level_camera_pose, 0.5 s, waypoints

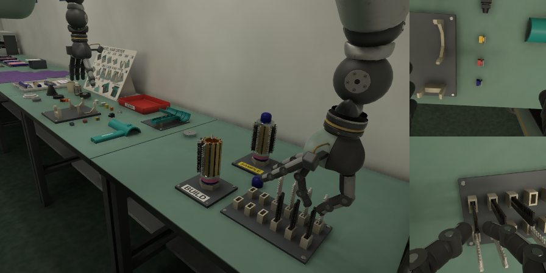R 218 293 415, -8 100 6, -71 -10 69, 9, tips 0 -15 145, 23 100 132, 0 12 147, -23 103 129. L -489 221 1117, 0 100 0, 71 0 -70, 126, tips 0 76 145, 23 -74 147, 0 -74 147, -23 -74 147. Base. Camera 404, 2 38 93, 100 -4 0
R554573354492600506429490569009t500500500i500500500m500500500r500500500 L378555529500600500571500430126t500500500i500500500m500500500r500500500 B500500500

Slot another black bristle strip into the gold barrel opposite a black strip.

R554577354493600506429491570000t500506499i500503497m500493498 B500501500
